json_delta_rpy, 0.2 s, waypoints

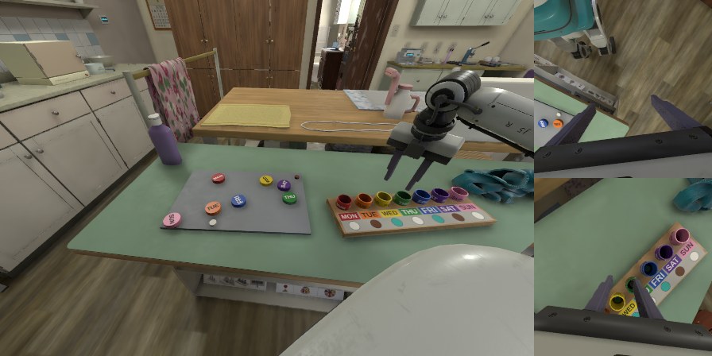R 279 -589 1017, 3 -20 -98, -99 -17 0, 48. L 380 269 1183, 0 0 -100, 0 100 0, 128. Head -32 40. Camera 143 -44 1363, 65 -40 -64, -52 -85 0

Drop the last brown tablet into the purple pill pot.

{"right": {"position": {"x": 43.5, "y": 36.9, "z": -0.1}, "rotation": {"roll": 0.2, "pitch": -0.1, "yaw": 4.3}, "grip": 0.35}, "left": {"position": {"x": -0.1, "y": 0.0, "z": 0.0}, "rotation": {"roll": 0.0, "pitch": 0.0, "yaw": 0.1}}, "head": {"pan": 0.2, "tilt": 0.1}}
